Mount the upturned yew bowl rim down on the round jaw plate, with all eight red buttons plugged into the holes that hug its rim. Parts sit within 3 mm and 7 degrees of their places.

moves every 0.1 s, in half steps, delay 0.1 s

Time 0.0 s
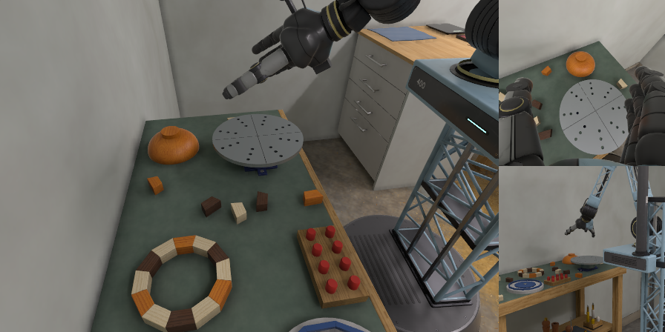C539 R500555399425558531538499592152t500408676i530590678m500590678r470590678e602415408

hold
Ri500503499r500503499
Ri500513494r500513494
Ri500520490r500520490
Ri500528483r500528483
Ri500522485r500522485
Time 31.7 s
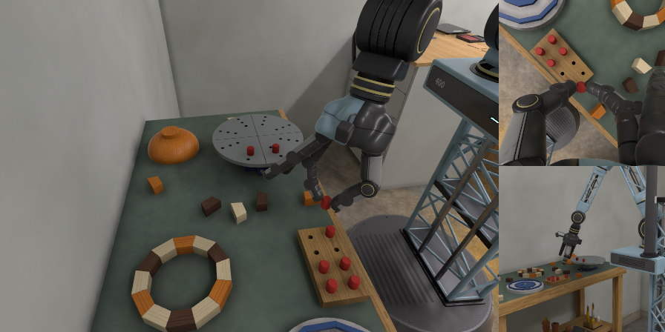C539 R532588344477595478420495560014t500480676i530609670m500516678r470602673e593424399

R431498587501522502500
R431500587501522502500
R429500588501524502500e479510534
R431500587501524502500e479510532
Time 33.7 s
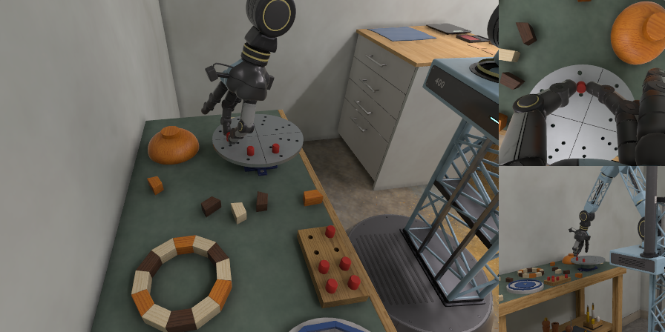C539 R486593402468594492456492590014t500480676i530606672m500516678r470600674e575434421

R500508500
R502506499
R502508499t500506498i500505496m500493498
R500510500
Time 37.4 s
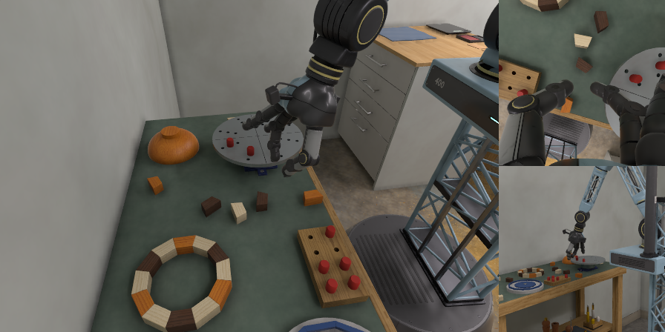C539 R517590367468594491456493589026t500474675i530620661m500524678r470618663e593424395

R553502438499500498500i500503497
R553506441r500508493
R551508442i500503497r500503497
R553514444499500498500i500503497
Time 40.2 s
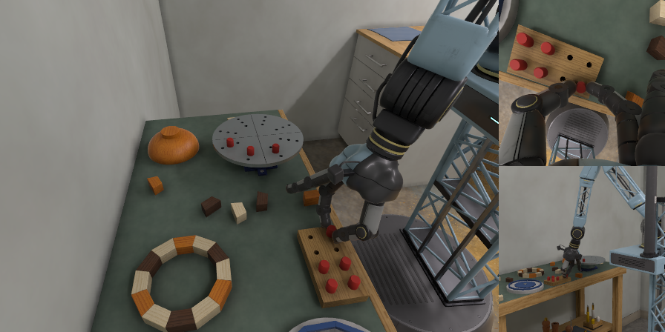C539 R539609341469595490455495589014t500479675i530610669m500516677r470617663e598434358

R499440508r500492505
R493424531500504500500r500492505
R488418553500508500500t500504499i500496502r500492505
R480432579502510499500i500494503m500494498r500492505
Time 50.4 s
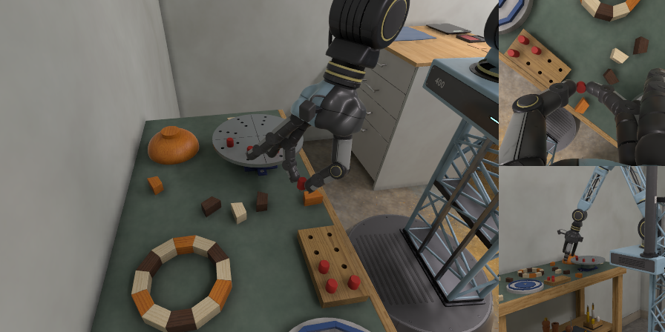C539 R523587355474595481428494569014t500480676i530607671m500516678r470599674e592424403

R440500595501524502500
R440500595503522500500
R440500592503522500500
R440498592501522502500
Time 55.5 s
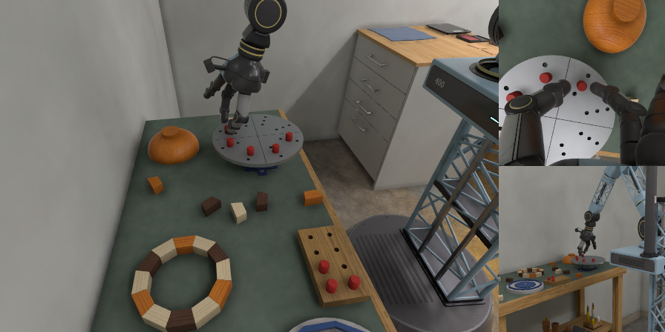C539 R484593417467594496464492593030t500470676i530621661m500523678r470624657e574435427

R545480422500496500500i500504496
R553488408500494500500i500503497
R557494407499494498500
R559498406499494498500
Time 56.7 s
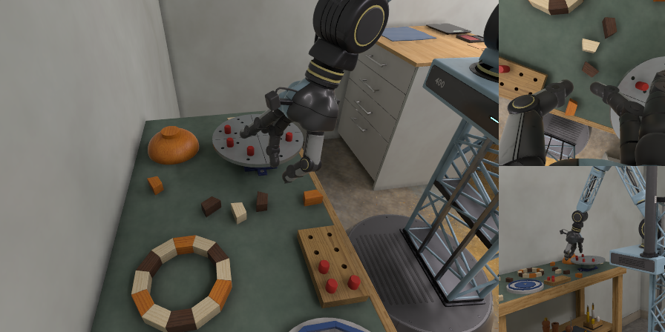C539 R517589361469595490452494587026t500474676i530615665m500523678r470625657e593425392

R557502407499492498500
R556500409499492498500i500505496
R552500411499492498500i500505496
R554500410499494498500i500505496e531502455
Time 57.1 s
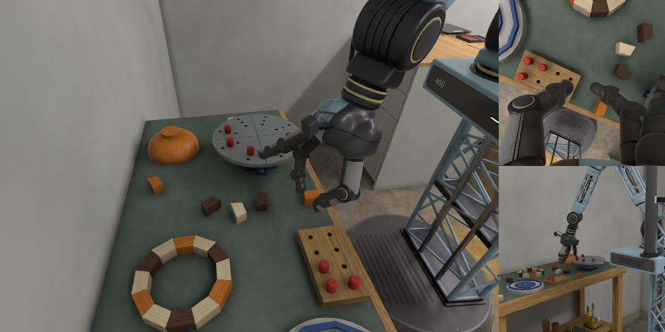C539 R528589342470595488447494584026t500474676i530619662m500523678r470625657e600424379

R554506410497494500500i500504496
R555514411497494500500i500503497
R550530418499494498500
R543548431500494500500
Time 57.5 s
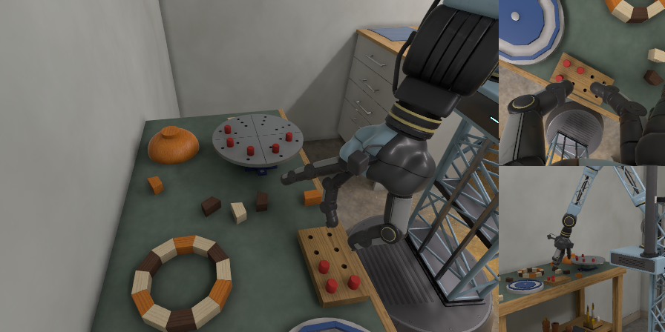C539 R539591323471595485443495582026t500474676i530624658m500523678r470625657e607426368

R527556454
R514550476
R505532494
hold
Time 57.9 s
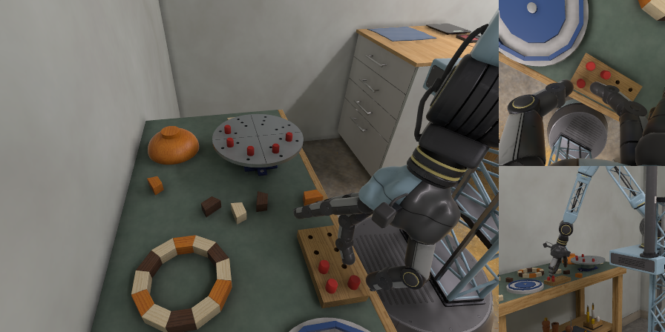C539 R544602315471595485442495581026t500474676i530624657m500523678r470625657e607432354

hold
hold
R498502501
R497514500
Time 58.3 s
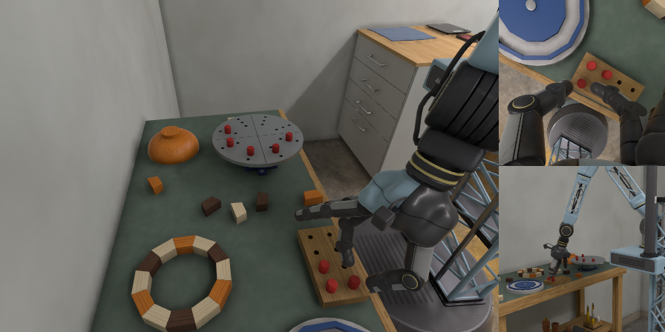C539 R544603315471595485442495581026t500474676i530624657m500523678r470625657e607433353

R497528500
R497534500
R500528500t500501500m500499500
R501516502t500504500m500496500
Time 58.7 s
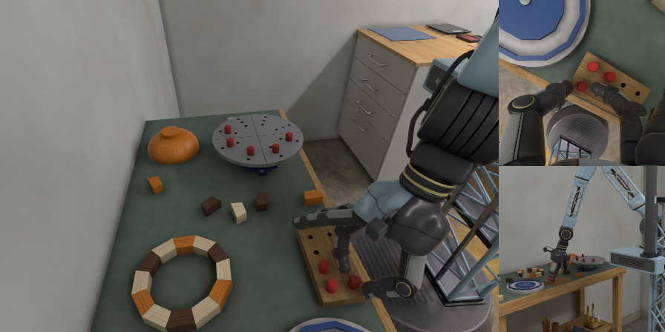C539 R544608314471595485441495581026t500474676i530625657m500523678r470625657e604436350

R501508502
Rt500504500m500496500
Rt500504500m500496500
Rt500504500m500496500
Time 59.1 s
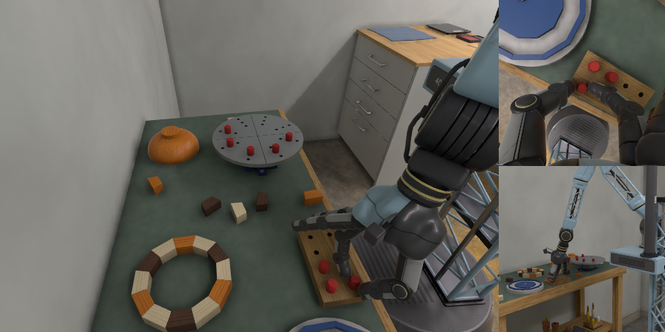C539 R544610315471595485441495581018t500478676i530625657m500519678r470625657e603438348

Rt500504500m500496500
R500500500500498500500t500501500m500497499
Rt500503498i500496504m500493497r500495504
R500500500500498500500t500505498i500493506m500490496r500493506
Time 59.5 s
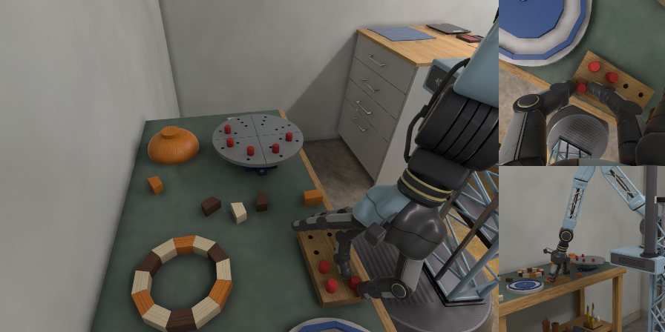C539 R544610314471595485441495580015t500480676i530624657m500518678r470625657e603438348

Ri500493506m500492497r500493506
R498498501t500506498i500492506r500492506
R498490501i500492506r500492506
R501478502499502498500i500492506r500492506
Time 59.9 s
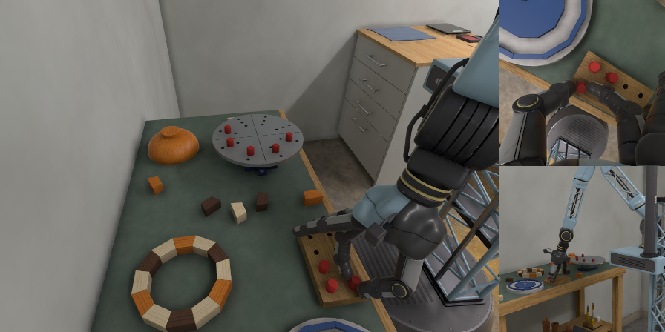C539 R544610315471595485440495580014t500480675i530616664m500517678r470615664e602438349

R501460504t500505499i500492505r500492505
R499444508500502500500i500493505m500493498r500492505
R494426522501504502500i500495503r500494504
R490418543501506502500i500495503r500494503
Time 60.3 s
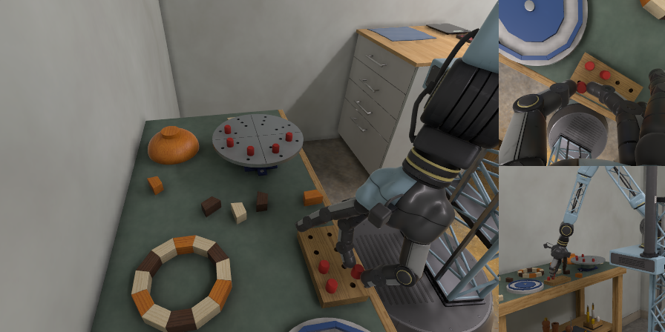C539 R544600316471595485441495581014t500480676i530607671m500517678r470606671e606433355

R484432573500510500500i500499500r500496502
R478454596502510499500i500499500r500498501
R477476604502512499500t500504498i500498501r500498501
R477490607502512499500
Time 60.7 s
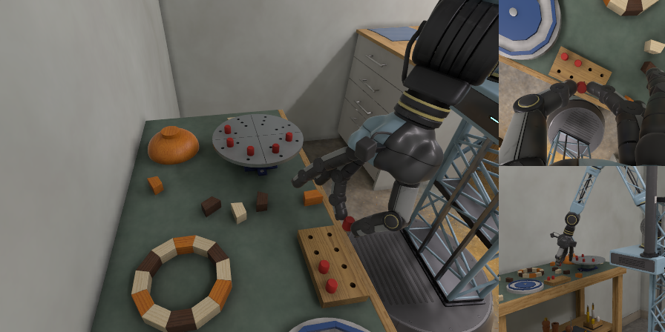C539 R540588332470595487447495585014t500481676i530604672m500517678r470602673e611423370

R476498610503514500500i500496502
R473500609501514502500
R476502610501514502500
R475500611503514500500
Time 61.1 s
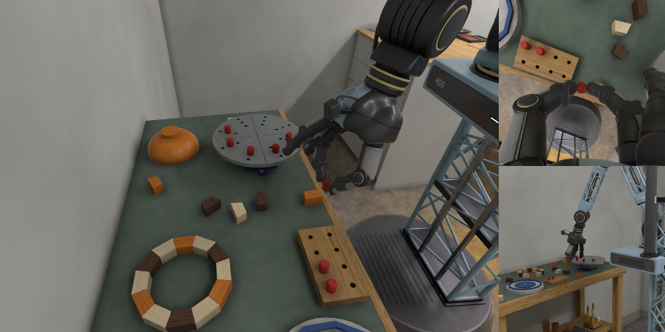C539 R536587354469594490455495589014t500480676i530600674m500517678r470600674e609421381

R476500610503514500500
R477500607503514500500
R476502610503514500500
R476500610502514499500
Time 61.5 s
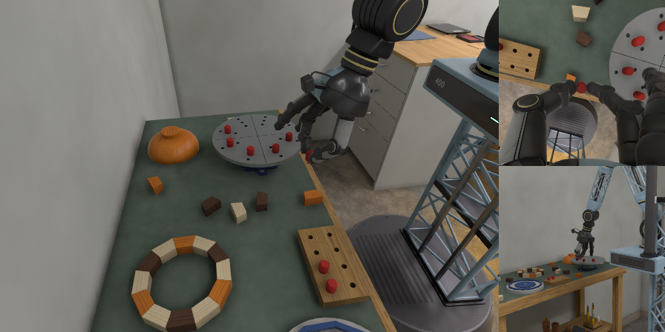C539 R531587377468595494464493593014t500480675i530600674m500517678r470600674e606419392

R477500607500514500500
R477500607501512502500
R477500607503512500500e484502545
R477502601503512500500e486504541
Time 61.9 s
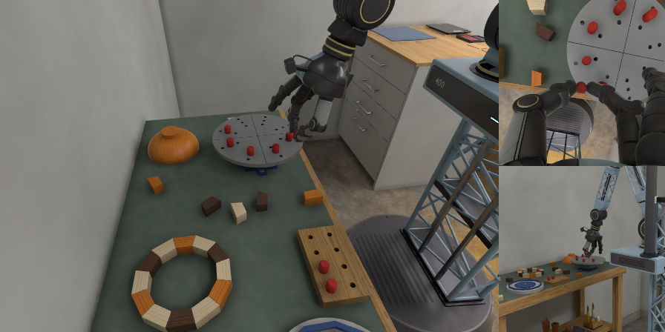C539 R527588399467594498473493596014t500480675i530599674m500517678r470600674e602419404

R480506594501510502500e482506542
R482512590501508502500e476510547
R482518585501506502500e468512547
R485526562e468516543
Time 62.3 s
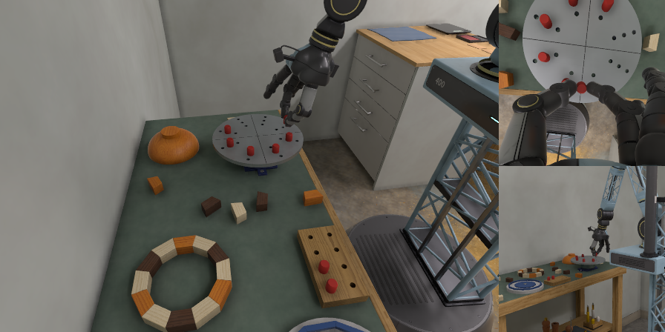C539 R523589418467594501479492597014t500480675i530599674m500517678r470600674e599420413

R493524531500502500500
R497514510
hold
hold
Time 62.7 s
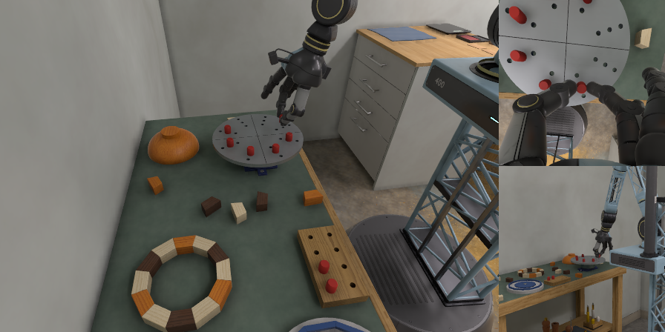C539 R521593424467594501480492598014t500480675i530599674m500517678r470600674e594423420

hold
R503500500
R506504501
R506506501
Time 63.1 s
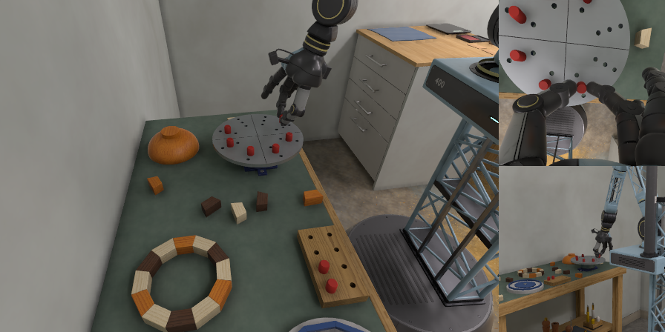C539 R521593424467594501480492598014t500480675i530599674m500517678r470600674e594423420

R503506500
R502506499
R502508499
R500510500
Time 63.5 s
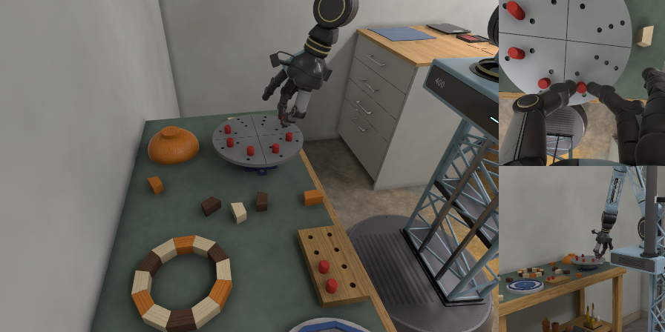C539 R522595424467594501480492598014t500480675i530599674m500517678r470600674e593423421

R498510501
R498510501
R500510500
R500508500
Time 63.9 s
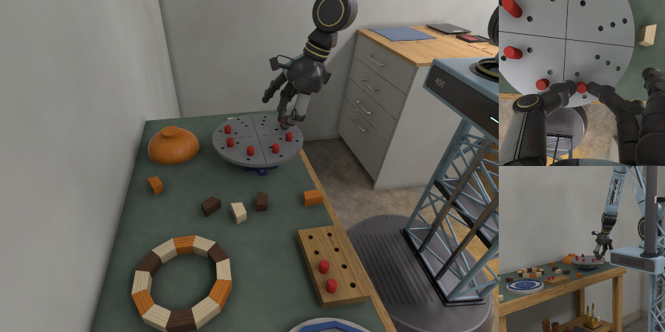C539 R522597424467594501480492598014t500480675i530599674m500517678r470600674e591425423

hold
R500500500
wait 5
Rm500494498
R500500500500498500500t500501499m500497499
Rt500499500m500501500
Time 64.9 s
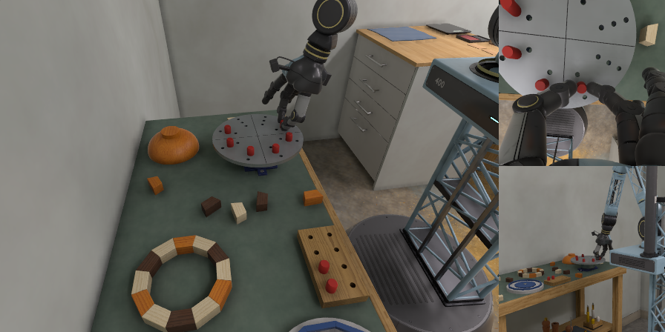C539 R522597424467594501480492598014t500480675i530599674m500517678r470600674e590425423

hold
Rt500499500m500501500
Rt500499500m500501500
Rt500497500m500502500
Rt500495500m500504500
Rt500494500m500503500
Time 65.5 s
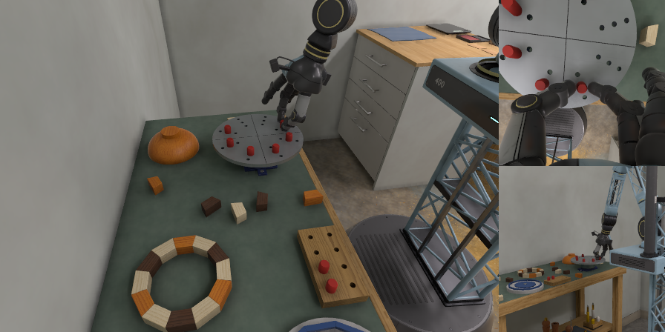C539 R522597424467594501479492598019t500478675i530599674m500520678r470600674e590425424

hold
hold
R500498500500502500500
R502482499
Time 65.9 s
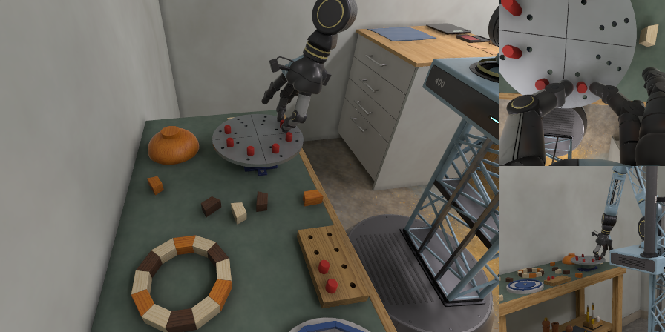C539 R522597424467594501480492598026t500474675i530599674m500523678r470600674e590425424

R501464492500498500500t500500501i500506497r500506497
R505456464500492500500t500501501i500515491m500501500r500515491
R508458433500488500500i500516490r500516490
R512472405502486499500t500501500i500515489r500515490
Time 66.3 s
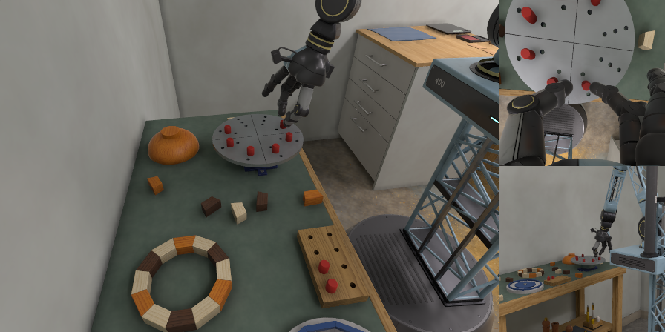C539 R523590419467594499477493597026t500474676i530609669m500523678r470609669e596422419

R514486391500482500500i500512491r500511491
R514496381499478498500i500508493r500508493e512496450
R515498382499476498500i500505496e507500457
R514500388499476498500r500503497e503502462
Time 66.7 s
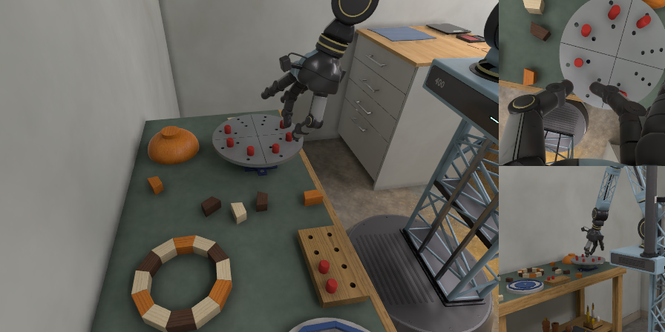C539 R525587397468594495464492593026t500474676i530622659m500523678r470622659e601420406

R514500388499474498500i500504496e502502463
R513500386497474500500i500502498
R513500386497474500500
R514500388497474500500i500503497
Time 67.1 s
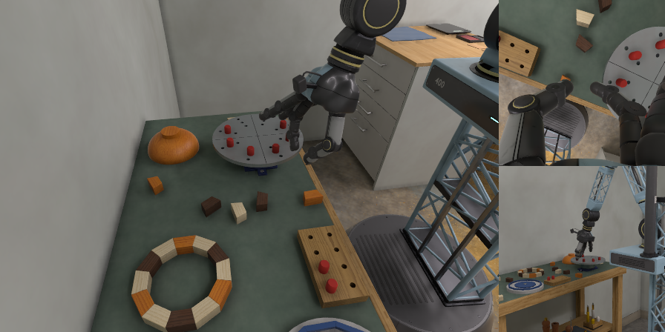C539 R528588373470595489448493585026t500474676i530622659m500523678r470624657e602420397

R514500388497472500500
R513500386497472500500
R512500389499474498500
R513498386499476498500
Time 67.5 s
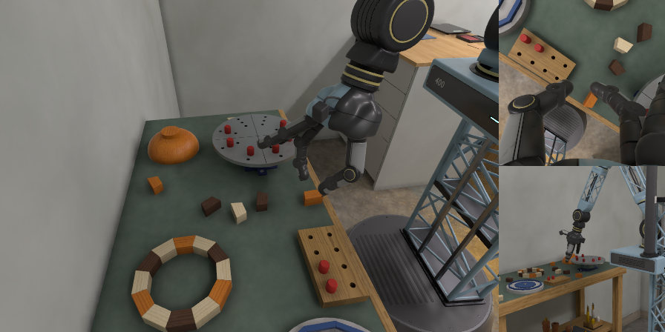C539 R530588350473595483432494573026t500474676i530622659m500523678r470624657e601422389

R516502387497476500500
R514510391497476500500
R512522395497478500500
R510544409497482500500
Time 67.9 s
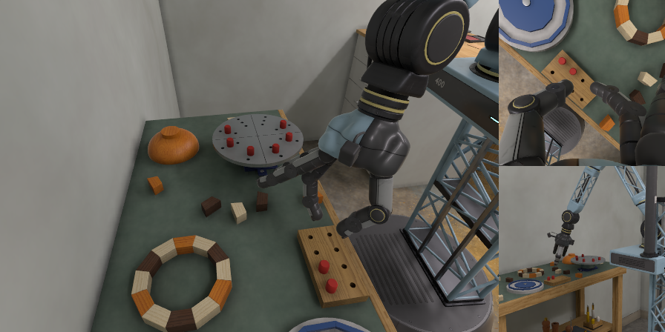C539 R533589326477595478421495561026t500474676i530622659m500523678r470624657e599425379

R509560430497486500500
R503560462497490500500
R501548484498494501500
R500526497
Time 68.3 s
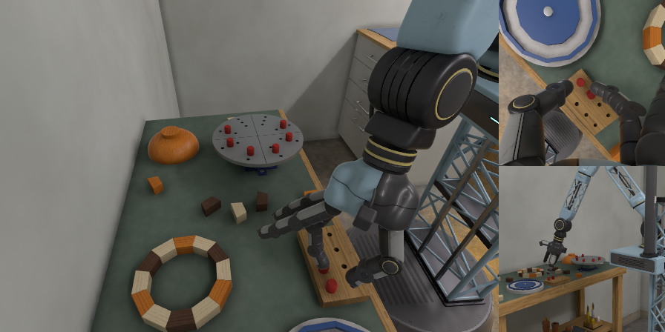C539 R534600313479595475415495553026t500474676i530622659m500523678r470624657e590433370

R501510502
hold
R500500503
hold
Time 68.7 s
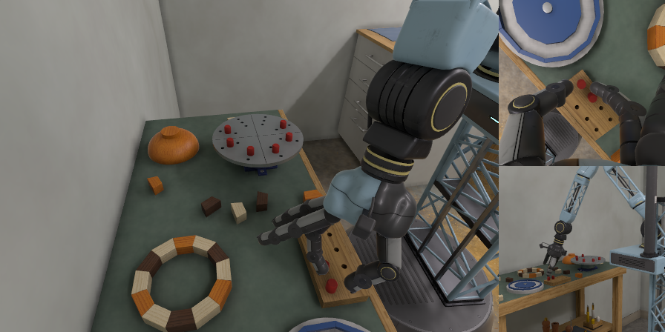C539 R534603313479594475415495553026t500474676i530622659m500523678r470624657e587435369

hold
R500514500
R500528500
R500534500
R500528500t500502500i500502498m500498500
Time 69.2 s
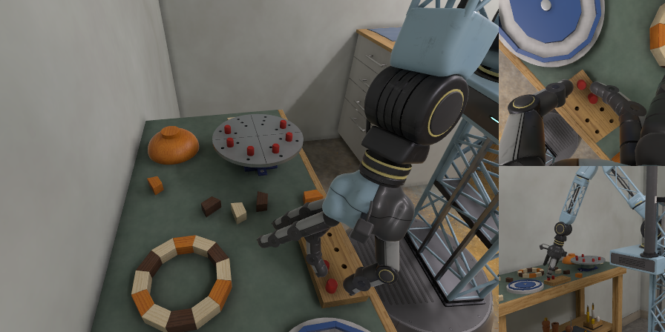C539 R534606313479595475415495553026t500474676i530622659m500523678r470624657e585437368

R501518502t500505500m500494500
R500508500
Rt500505500i500503497m500494500
Rt500505500m500494500
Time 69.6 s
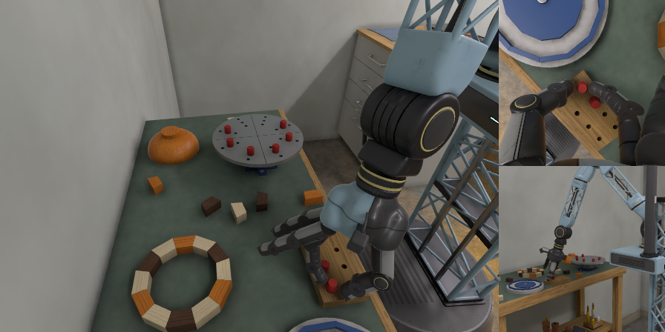C539 R534610313479594475415495553019t500478676i530621660m500519678r470624657e582439366

Rt500505500m500499500
Rt500502499i500503497m500494498r500499501
Rt500505497i500500499m500489495r500496503
Rt500506497i500495504m500487494r500493506
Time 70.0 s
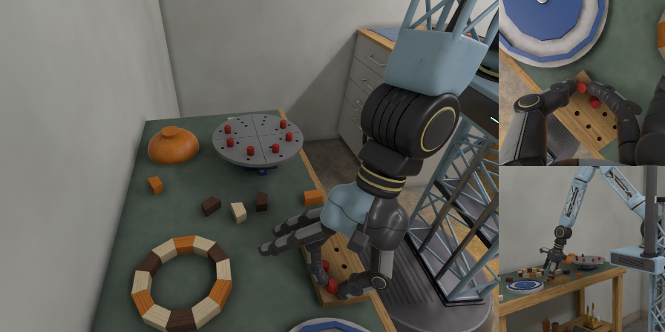C539 R534610313479594475415495553015t500480676i530621661m500518679r470624657e582439366

R500498500500498500500t500506498i500493505m500489496r500492506
R500490500t500505498i500494504m500491497r500492506
R498478501500502500500i500497502m500492497r500492506
R500460503i500501500r500492505
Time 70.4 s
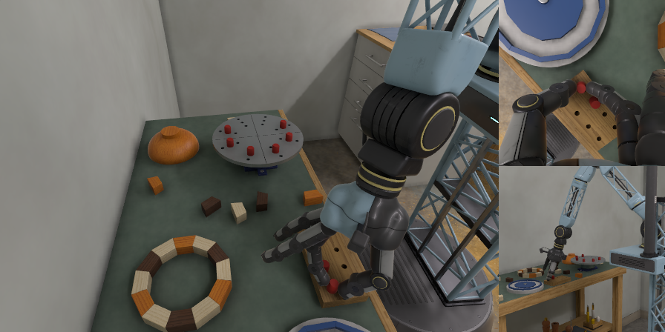C539 R534609313479594475415495552013t500480676i530609670m500516678r470616663e582439367

R498442507r500492505
R493426523500504500500t500504498m500493497r500492505
R484418545500510500500i500500499
R474432571502514499500i500498501r500495503
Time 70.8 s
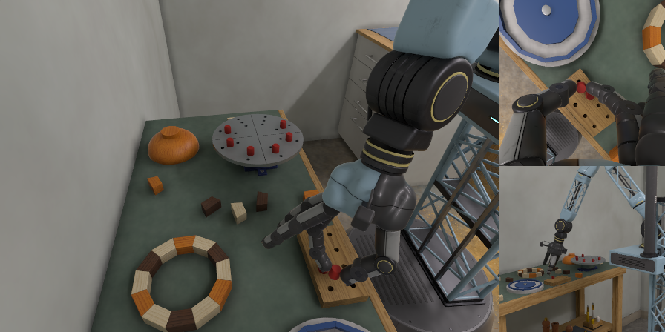C539 R533598315478594475416495554014t500480676i530609670m500516678r470606670e590432371

R468454589502514499500i500496502m500493498r500494503
R463478602502516499500i500494503
R462490608501518502500
R461496606501518502500i500495502r500499501
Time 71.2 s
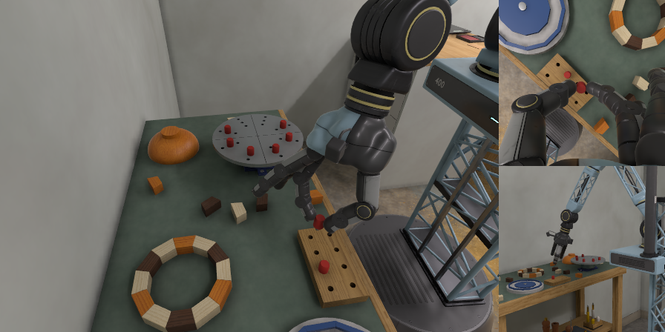C539 R527587332476595478422495562014t500480675i530605671m500517678r470600673e597425383

R461500606501518502500
R461502606502520499500
R463500605503520500500
R463500605501520502500
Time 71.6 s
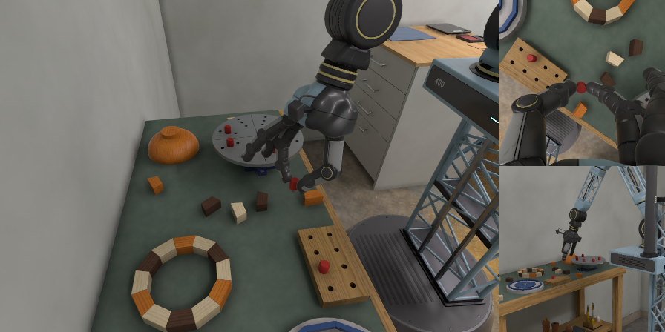C539 R519587355473594481431495572014t500480675i530600673m500517678r470599674e594424393

R463500605501520502500t500504499r500501500
R462502608503522500500
R461500606503520500500
R463500605501520502500
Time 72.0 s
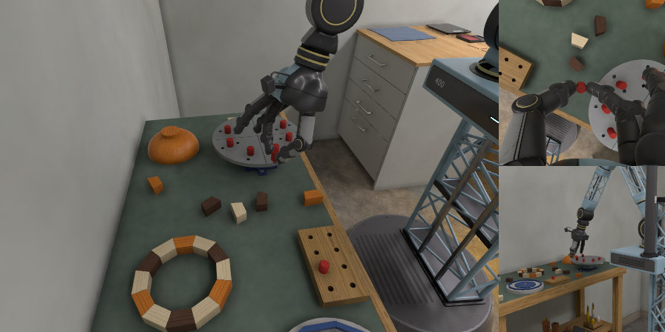C539 R512587377470594486443494582014t500479675i530600673m500516678r470600674e592424402

R461500609501520502500e484506548
R461500606501520502500e483508543
R461500603503518500500
R463502605503516500500
